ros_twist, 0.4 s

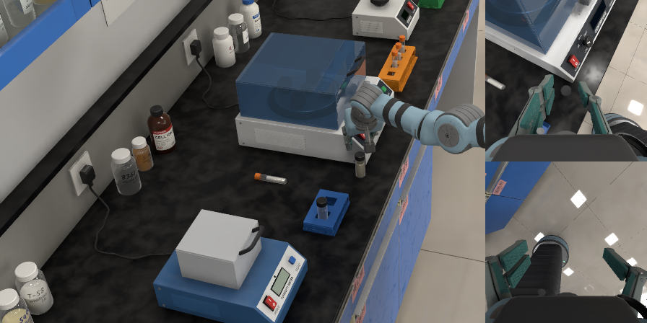R 552 -212 208, 0 0 -100, 0 -100 0, 120. L 630 380 122, 52 -16 -84, -29 -96 0, 44. Camera -807 1111 1329, 76 -22 -61, -37 -92 -12

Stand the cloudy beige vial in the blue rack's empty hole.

right_twist: {linear: {x: -0.001, y: 0.001, z: -0.048}, angular: {x: 0.00, y: 0.00, z: 0.00}}
right_gripper: {position: 0.120}
left_twist: {linear: {x: 0.001, y: 0.001, z: -0.046}, angular: {x: 0.00, y: 0.00, z: 0.00}}
left_gripper: {position: 0.044}
